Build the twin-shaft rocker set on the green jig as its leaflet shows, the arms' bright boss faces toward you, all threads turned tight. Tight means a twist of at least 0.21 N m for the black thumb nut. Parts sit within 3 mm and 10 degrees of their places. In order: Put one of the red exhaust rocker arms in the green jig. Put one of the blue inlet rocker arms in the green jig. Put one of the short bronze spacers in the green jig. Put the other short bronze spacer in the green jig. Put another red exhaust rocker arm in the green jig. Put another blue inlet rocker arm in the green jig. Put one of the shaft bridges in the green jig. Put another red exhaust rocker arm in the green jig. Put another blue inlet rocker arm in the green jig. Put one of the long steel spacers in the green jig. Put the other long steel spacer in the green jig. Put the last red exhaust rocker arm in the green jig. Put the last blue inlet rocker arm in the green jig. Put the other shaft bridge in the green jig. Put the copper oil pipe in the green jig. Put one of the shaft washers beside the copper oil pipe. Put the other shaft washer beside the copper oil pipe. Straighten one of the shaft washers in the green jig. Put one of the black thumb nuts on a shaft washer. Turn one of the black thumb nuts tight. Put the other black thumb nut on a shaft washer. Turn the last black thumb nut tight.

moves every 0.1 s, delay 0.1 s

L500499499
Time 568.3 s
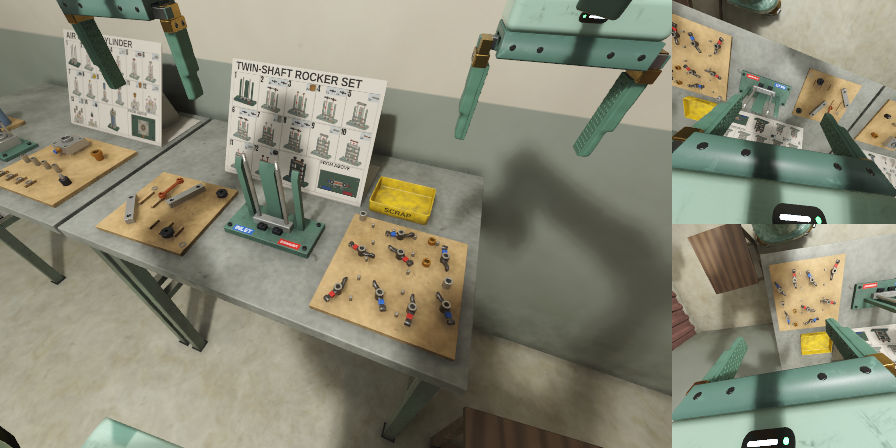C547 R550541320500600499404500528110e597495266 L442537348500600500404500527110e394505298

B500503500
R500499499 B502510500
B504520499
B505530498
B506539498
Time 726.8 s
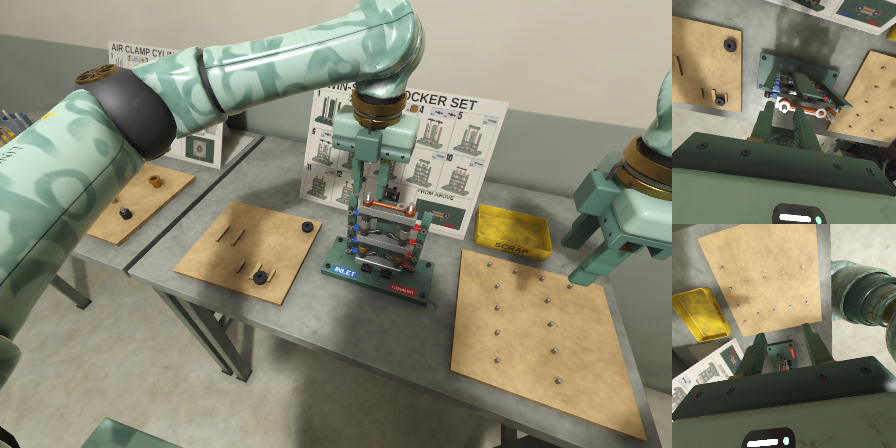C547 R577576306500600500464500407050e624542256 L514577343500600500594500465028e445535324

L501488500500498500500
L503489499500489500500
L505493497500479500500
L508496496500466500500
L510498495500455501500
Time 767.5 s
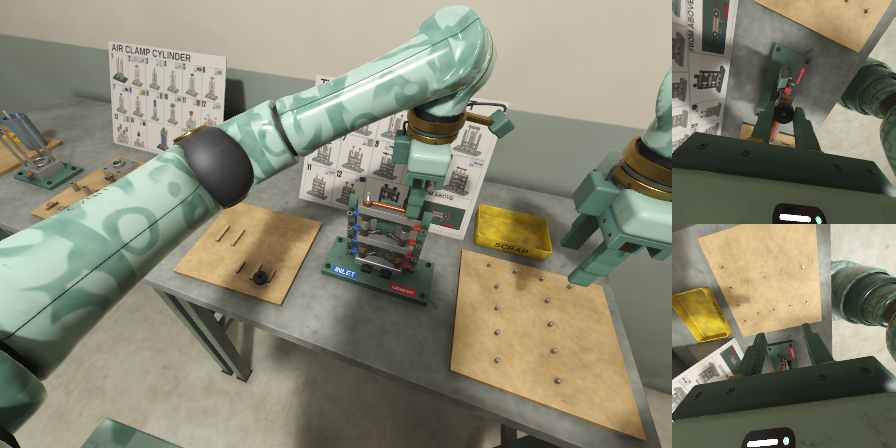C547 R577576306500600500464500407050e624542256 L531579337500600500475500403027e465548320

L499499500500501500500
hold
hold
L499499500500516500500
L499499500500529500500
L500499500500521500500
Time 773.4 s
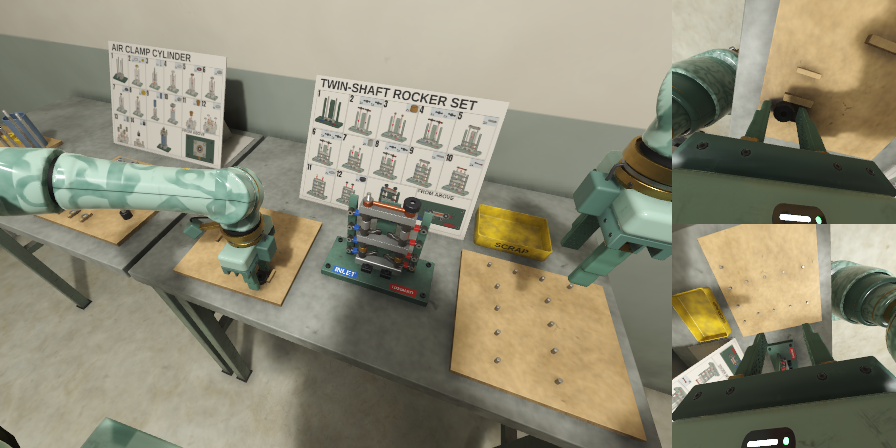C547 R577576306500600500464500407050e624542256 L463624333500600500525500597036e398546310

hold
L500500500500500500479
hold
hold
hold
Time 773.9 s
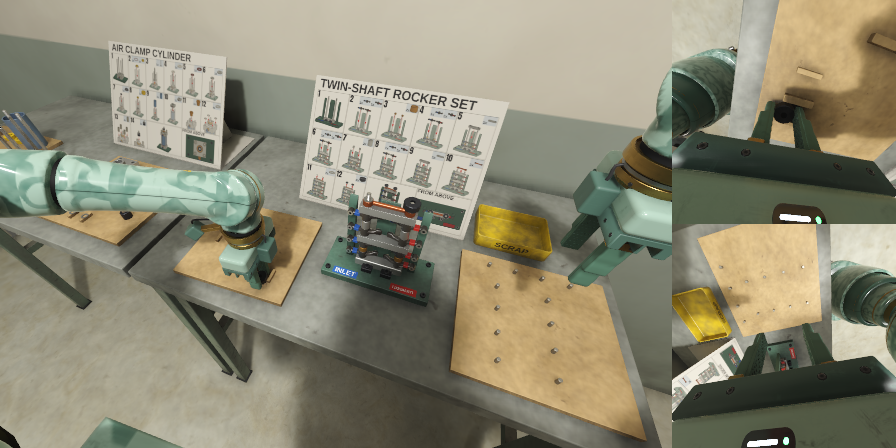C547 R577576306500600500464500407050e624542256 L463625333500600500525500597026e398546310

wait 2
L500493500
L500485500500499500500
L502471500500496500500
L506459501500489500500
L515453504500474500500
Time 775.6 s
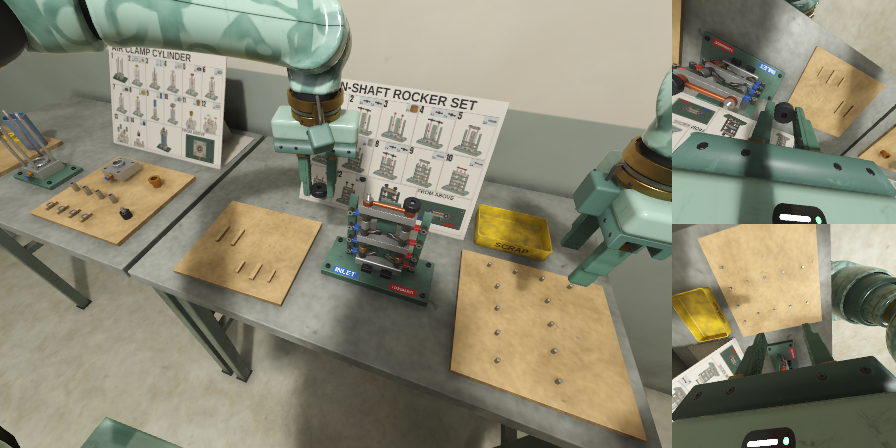C547 R577576306500600500464500407050e624542256 L496574342499600499400499502026e427509317

L541496509501460499500e543494500
L530500507501472499500e529504502
L518501504501483499500e518505502
L508501501501492499500e509502501
Le501500500
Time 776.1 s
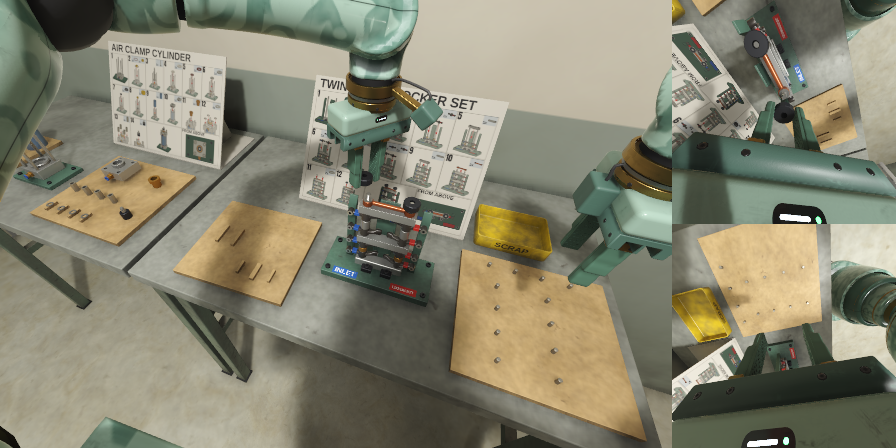C547 R577576306500600500464500407050e624542255 L513573346500600500414500449026e447505317

L499500499500500500500
hold
hold
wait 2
L502502496
L504506493
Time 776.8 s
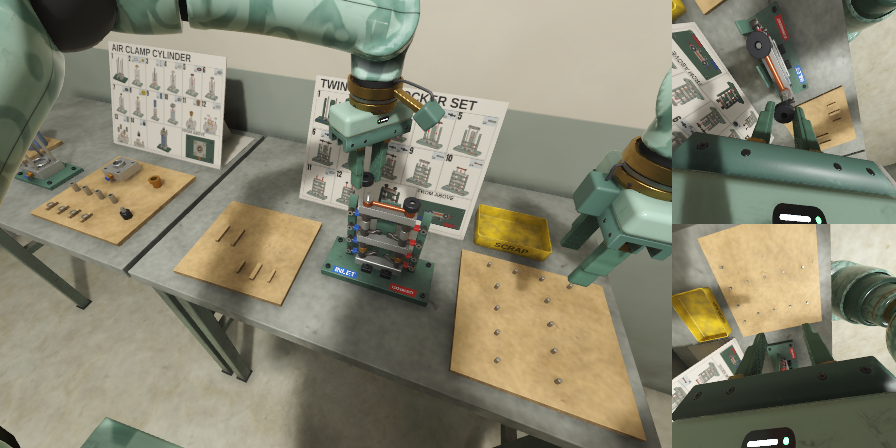C547 R577576306500600500464500407050e624542256 L513573346500600500414500448026e447505317

L504508494
L502508496
L501507498
L500508498500504500500
L501509498499525500500
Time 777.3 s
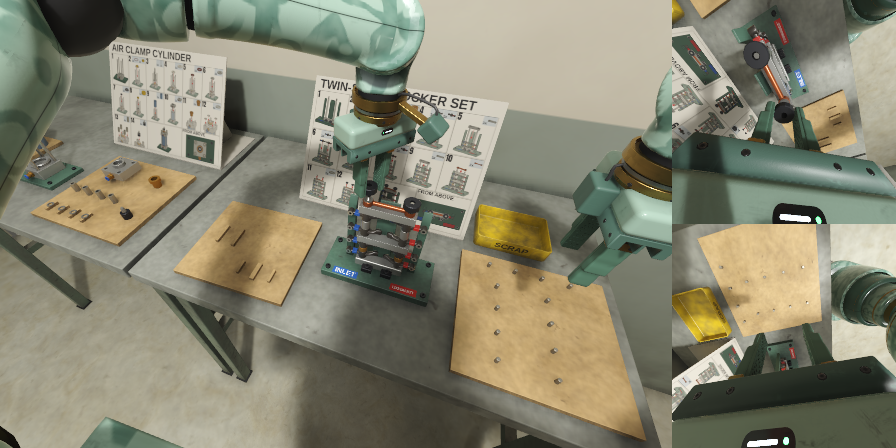C547 R577576306500600501464500407050e624542256 L515576344500600501414500448026e449506318

L501508499499547500500
L500501500500557500500
L500501500500559499500
L501501500500559500500
L501501500500559500500
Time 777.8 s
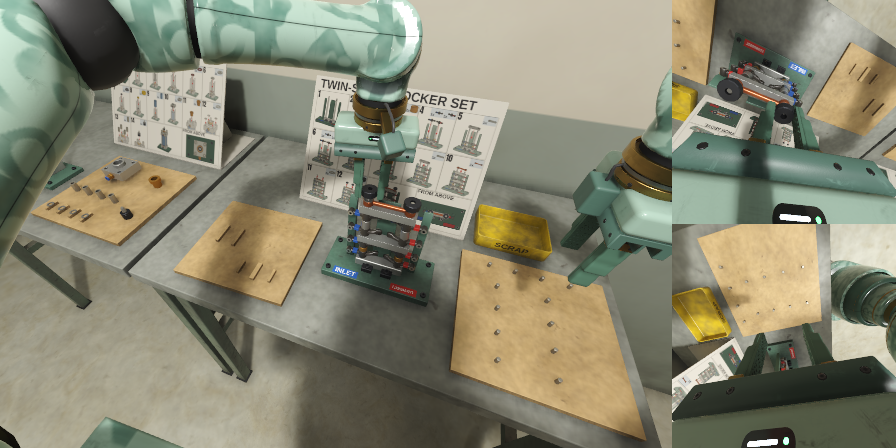C547 R577576306500600501464500407050e624542256 L515578343500600500404500526025e446515321

L501501500500560500500
L501501500499560500500
L501501500500559500500
L502501500500559500500
L502501500500560500500
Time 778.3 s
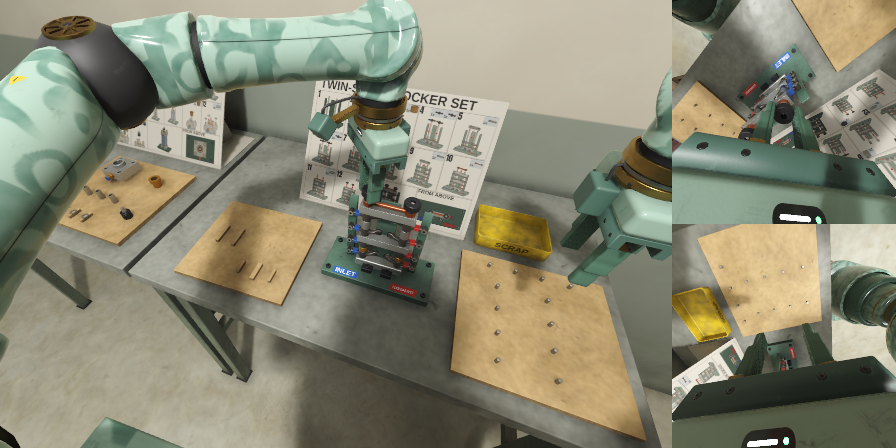C547 R577576306500600501464500407050e624542256 L514578343500600500481500598025e445526323

L502501500500560500500
L502501499500560499500
L502501499500559499500
L501501499500560500500
L501501499500560500500
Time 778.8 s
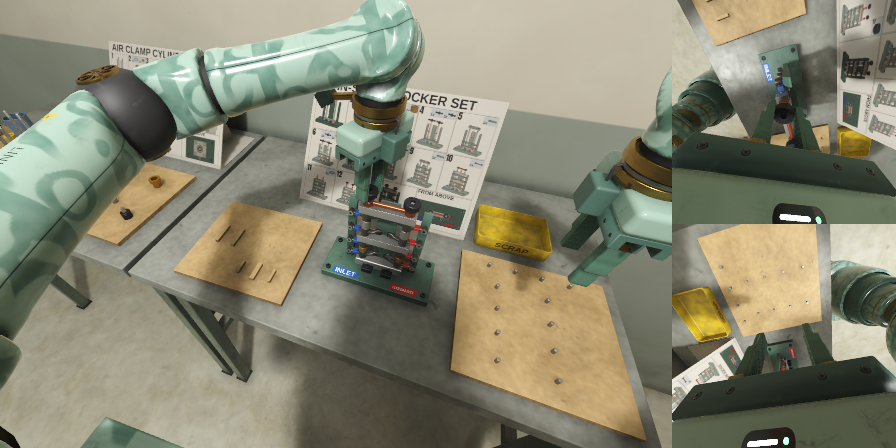C547 R577576306500600500464500407050e624542256 L515578344500600500580500559025e446536324

L501501499500560500500
L501501499500559500500e507523498
L501501499500559500500e506518498
L501501499500560500500e502507499
L501501499500560499500e500502500
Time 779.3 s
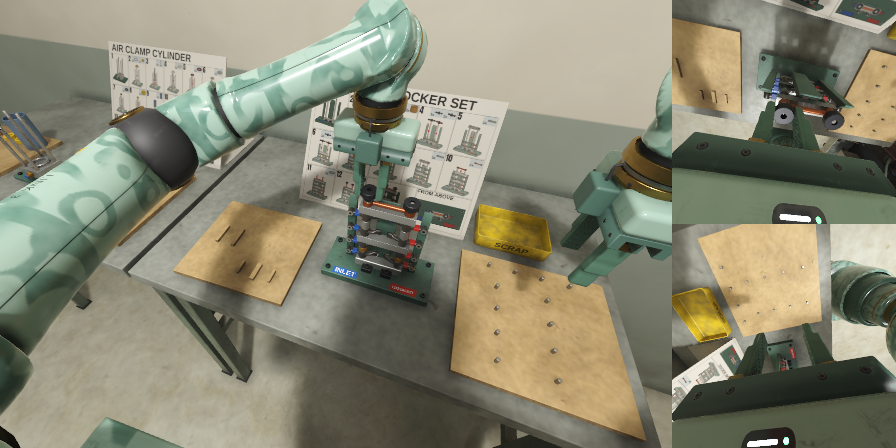C547 R577576306500600501464500407050e624542256 L515578344500600500589500454025e448545324

L501501499500560499500e500503500
L500501500500560500500e500501500
L500501500500559500500
L500501500500559500500
L500500500500556500500
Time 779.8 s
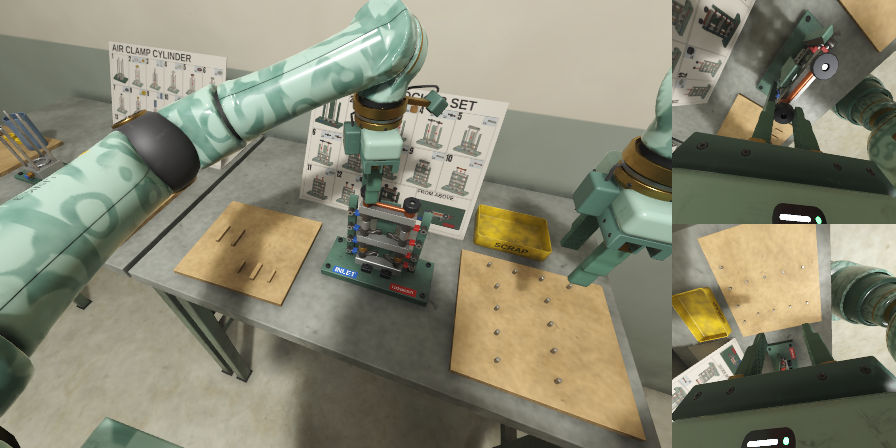C547 R577576307500600501464500407050e624542256 L515578344500600500496500400025e449547324

L500500500500535500500
L500500500500512500500
L500500500500502500500
hold
hold
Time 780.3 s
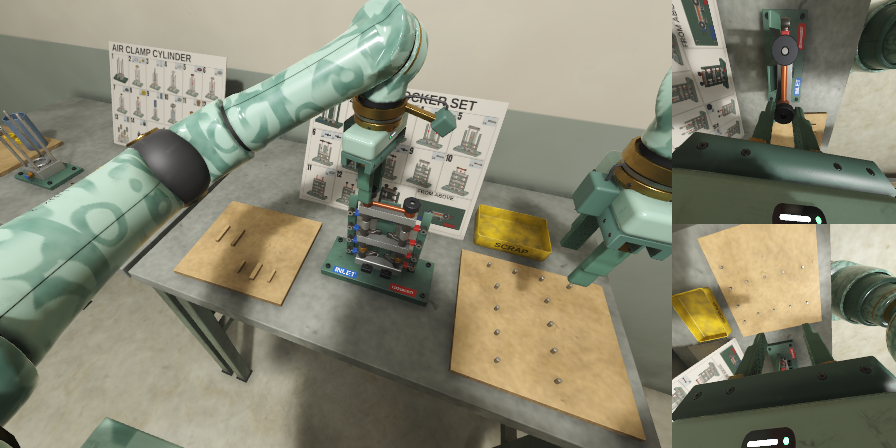C547 R577576306500600501464500407050e624542256 L515578343500600500446500416025e450551323

L500500500500475500510
L500500500500450500509
L500499499500442500500
L499499499500441500500
L499499499500441499500
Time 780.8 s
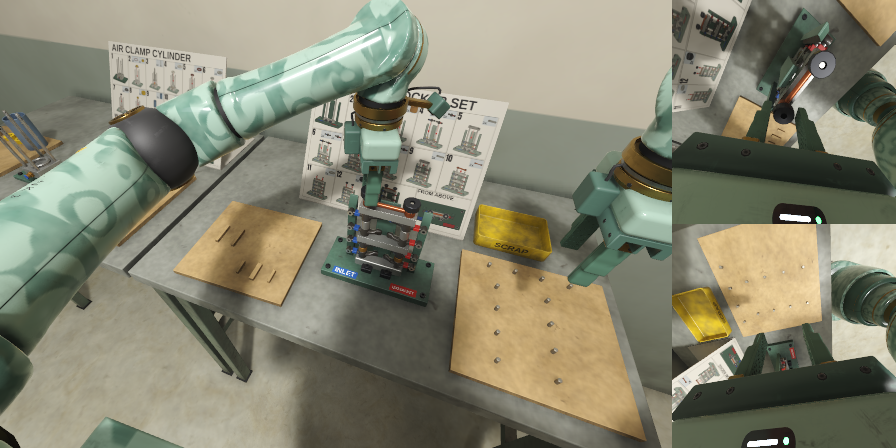C547 R577576306500600500464500407050e624542256 L515578343500600500502500400034e448545324

L500499500501441499500e495485501
L500499500500441500500
L500500499500441500500
L500500499500441500500
L499499499500441500500
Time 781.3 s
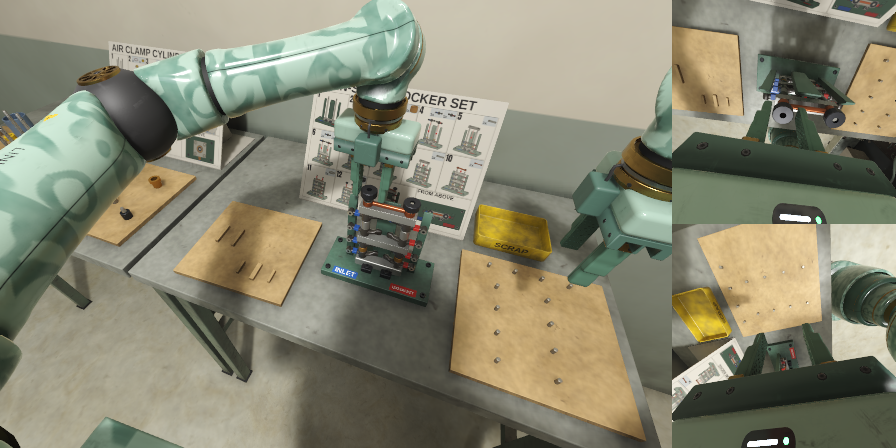C547 R577576306500600500464500407050e624542256 L515578343500600500595500469034e445535324

L499499500500441500500
L500499499500441500500
L500499499500441500500
L499500500500441500500
L499500500500441500500
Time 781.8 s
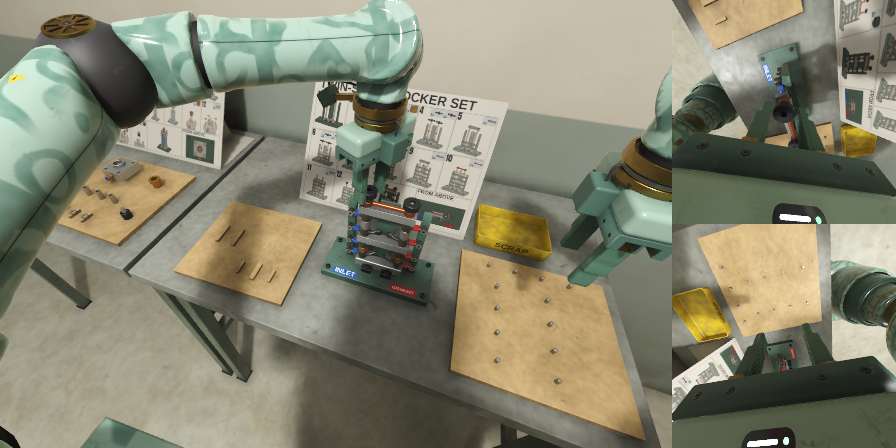C547 R577576306500600500464500407050e624542256 L515578343500600500569500572034e445524323

L500499499500441500500
L500499499500442500500
L500499499500442500500
L500499499500441500500
L499499499500441500500e507478492
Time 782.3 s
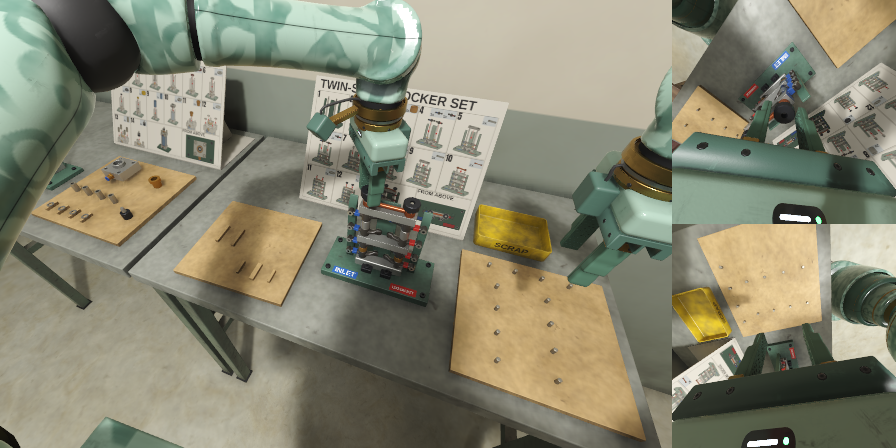C547 R577576306500600500464500407050e624542256 L515578343500600500466500594034e446515321

L499500500500441500500
L500499500500441500500e504489495
L500499500500441500500e501496498
L499500499500441500500e499500500
L499500499500441500500e498502501
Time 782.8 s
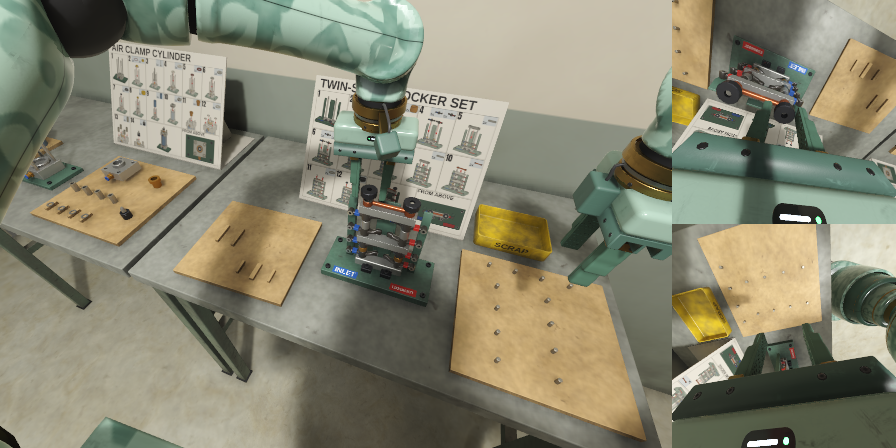C547 R577576306500600500464500407050e624542256 L515578343500600500402500521034e449507318

L500499499500445500500e500500500
L500499500500466500500
L500499500500492500481
L500500499500523500500
L500500499500548500500
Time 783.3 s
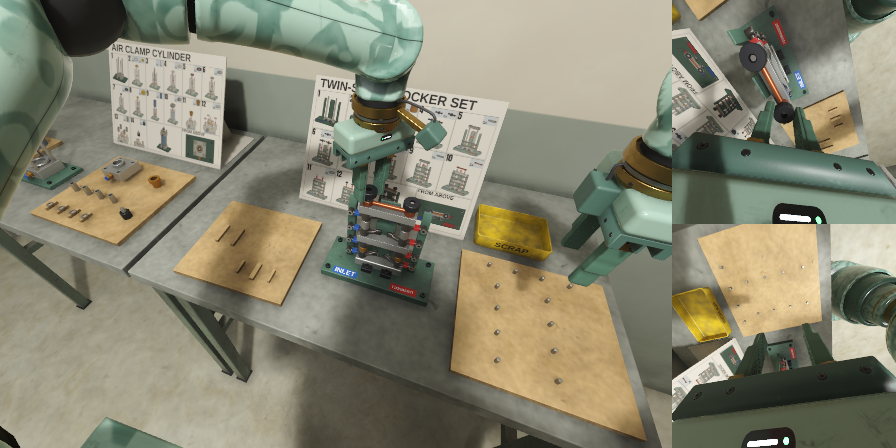C547 R577576306500600501464500407050e624542256 L515578343500600500414500450027e449506317

L500500499500558500500
L500500499500560499500
L500500499500560499500
L500499499500559500500
L500499499500559500500
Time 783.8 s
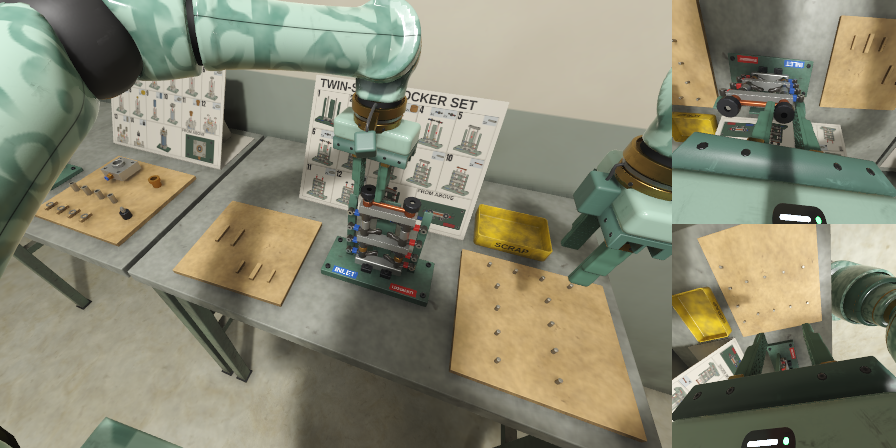C547 R577576306500600500464500407050e624542255 L514578343500600500418500557027e446516321

L501499499500559499500
L501499499500559500500
L500499499500559500500
L500499499499559500500
L500499499500559500500
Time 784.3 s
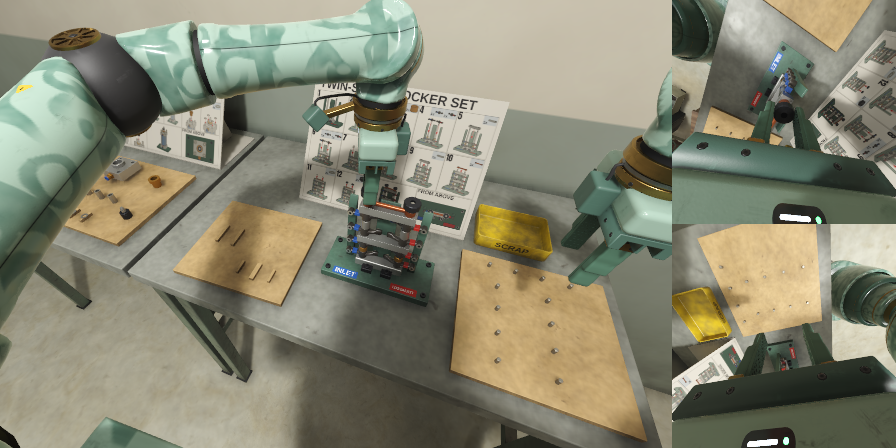C547 R577576306500600500464500407050e624542255 L515578343500600500504500600027e445527323

L501499499500559500500
L501499499499559500500
L501499499500559500500
L501499499500559500500
L501499499500560500500e506521499
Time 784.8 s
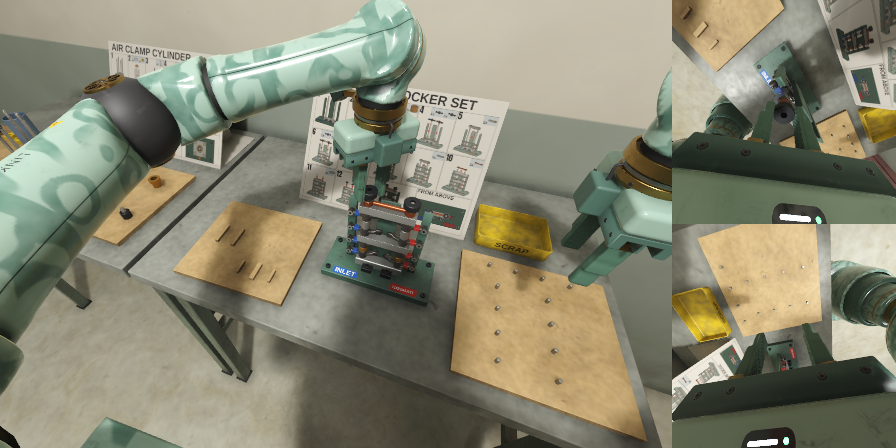C547 R577576306500600500464500407050e624542255 L514578343500600500596500529027e446537324

L501499499500560500500
L501499499500559500500
L501499499500559500500e503507499
L501499500500559500500e501500500
L501499500499559500500e501500500
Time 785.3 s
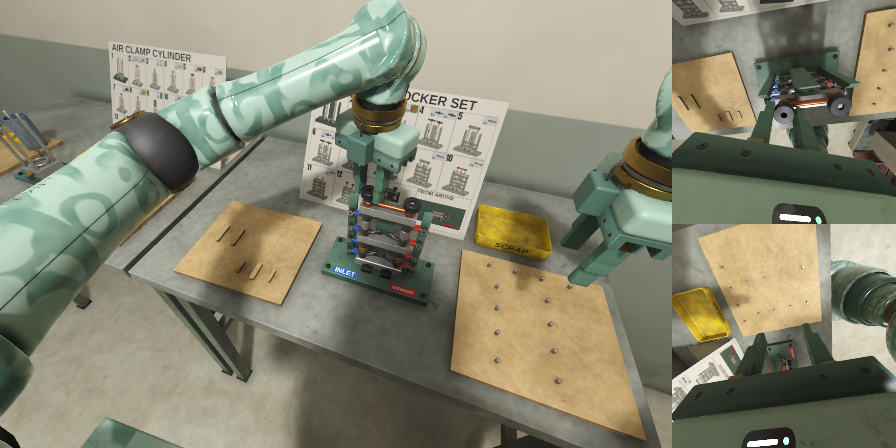C547 R577576306500600501464500407050e624542256 L514579343500600500568500426027e448546324

L501499500500559500500e502502500
L501499499500559500500e502502500
L501499499500559500500
L501499500500555500500
L501499500500535500500
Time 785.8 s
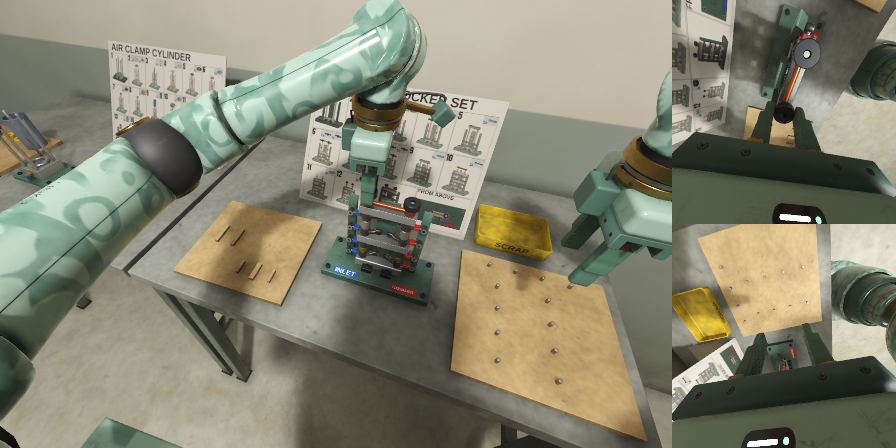C547 R577576306500600500464500407050e624542255 L514578343500600500464500407027e449548323

hold
L501498500500502500500
hold
hold
L501499499500475500510
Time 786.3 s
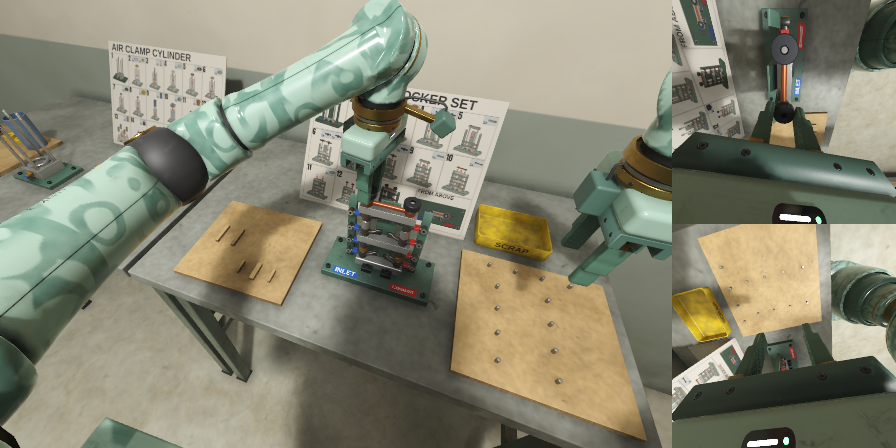C547 R577576306500600500464500407050e624542256 L514578343500600500445500416027e450550323

L501499499500450500507
L500499500500441500500
L499499500500440500500
L499499499500441499500e494484501
L500499499500441499500
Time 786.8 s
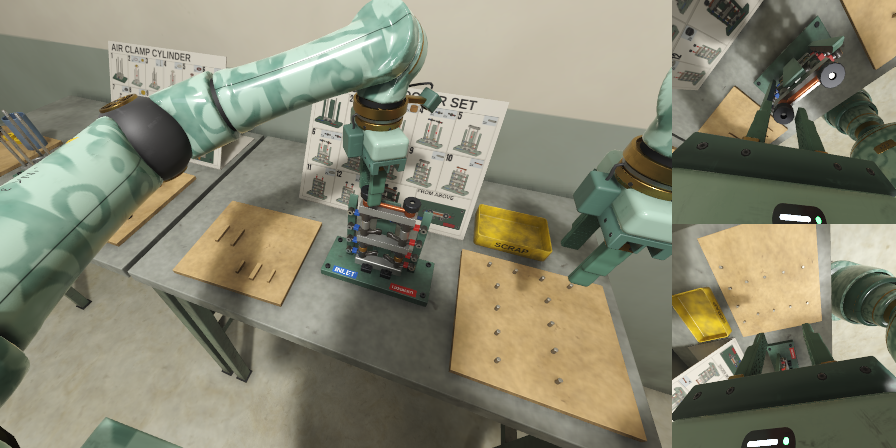C547 R577576306500600500464500407050e624542256 L515578343500600500535500406034e447542324

L500500499500441500500
L500500499500441500500
L500499499500441500500
L499499499500441500500
L499499500500441500500
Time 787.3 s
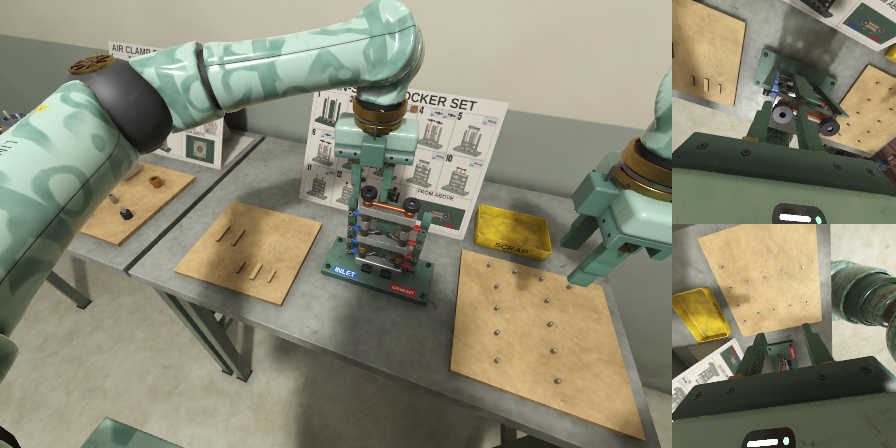C547 R577576306500600500464500407050e624542256 L515579343500600500598500480034e445533324

L499499500500441500500
L500499499500441500500
L500499499500442500500
L500499499500442500500
L500500500500441500500
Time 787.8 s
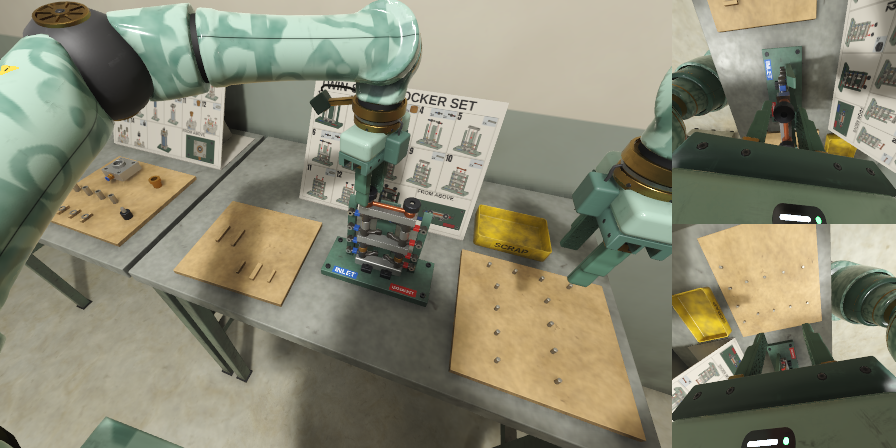C547 R577576307500600500464500407050e624542256 L515579343500600500561500579034e445522323

L499500500500441500500
L499499499500441500500
L500499499500441500500
L500499499500441500500e507479492
L499499500500441500500
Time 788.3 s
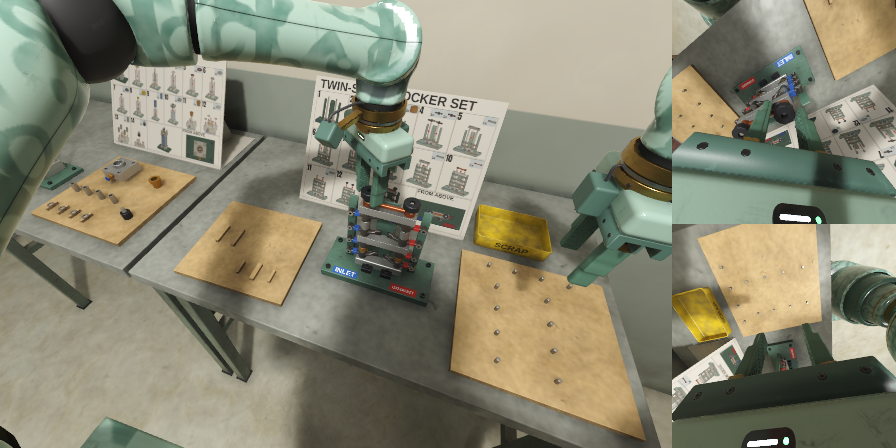C547 R577576307500600500464500407050e624542256 L515579343500600500455500589034e447512320

L499499500500441500500e503491496
L500499499500441500500e501498499
L500500499500441500500e500500500
L500499500500441500500e499500500
L499500499500446500500e499502501
